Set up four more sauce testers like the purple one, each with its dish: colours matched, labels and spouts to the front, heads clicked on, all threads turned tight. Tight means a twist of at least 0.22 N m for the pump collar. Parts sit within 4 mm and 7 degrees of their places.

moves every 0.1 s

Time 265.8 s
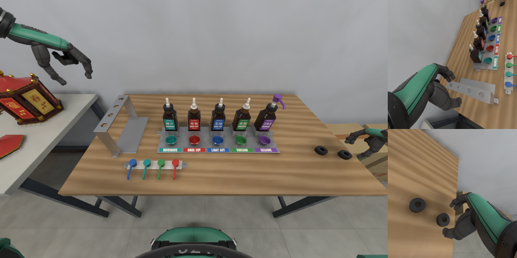C547 R672608331499600500526500597060t515510624i524584626m506584626r490541566l479539559e629531238 L408540350500600501428501431052t515487624i523420625m506420625r490460566l478461560e379517257 E500541

hold
R499499501 L500499501
hold
L500500500
R500500500
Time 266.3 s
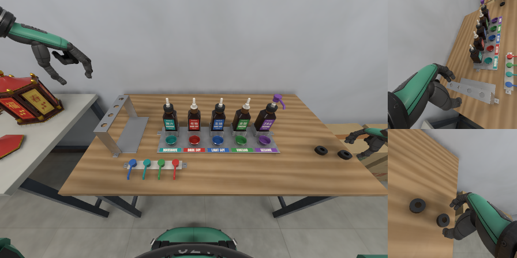C547 R672608331499600500526500597060t515510624i524584626m506584626r490541566l479539559e629531238 L408540351500600501428501431052t515487624i524420625m506420625r490460566l478461560e379517257 E500541

hold
R500503499
R501508499
R502515499
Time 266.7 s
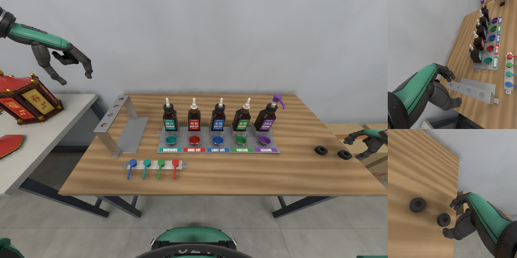C547 R672610331499600500526500597060t515510624i524584626m506584626r490541566l479539559e629531239 L408540351500600501428501431052t515487624i523420625m506420625r490460566l478461560e379517257 E500541

R502521500
R500522500501500500500
R500519500
R500512500
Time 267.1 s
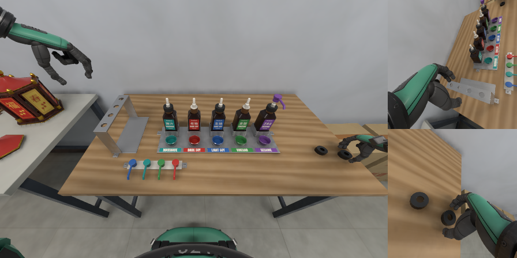C547 R672618331499600501526500597060t515510624i524584626m506584626r490541566l479539559e629532242 L408540350500600501428501431052t515487624i523420625m506420625r490460566l478461560e379517257 E500541

R500505500
hold
R500500500
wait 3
Rt500506500i500495500m500494500
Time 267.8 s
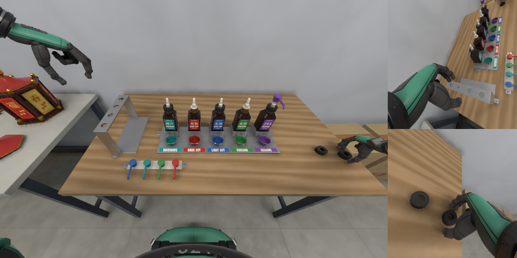C547 R672619331499600501526499597060t515510624i524584626m506584626r490541566l479539559e629533243 L408540350500600501428501431052t515487624i524420625m506420625r490460566l478461560e379517257 E500541

Rt500512500i500489500m500488500
Rt500512500i500488500m500487500
Rt500511500i500488500m500487500
Rt500506500i500494500m500494500
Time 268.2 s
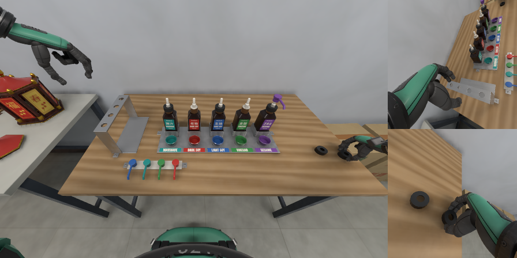C547 R672619331499600501526499597036t515520625i524571626m506571627r490541566l479539559e629533243 L408540351500600501428501431052t515487624i523420625m506420625r490460566l478461560e379517257 E500541

Rt500500499i500499500m500498499
Rt501516496i499494498m500493496r500500499l500501499
Rt503531491i498486496m499486494r500500497l500500498
Rt504540485i498481494m499481492l501500497
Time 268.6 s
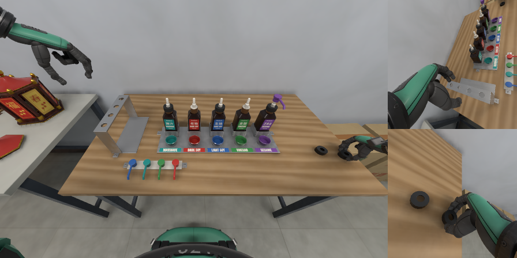C547 R672619331499600501526499597034t515522624i524570625m506570625r491541564l479539558e629533243 L408540350500600501428501431052t515487624i523420625m506420625r490460566l478461560e379517257 E500541

Rr500500497l501500497
Ri497480494m500479492r499500497
Rl500500498
R500495500r500500497l500500498
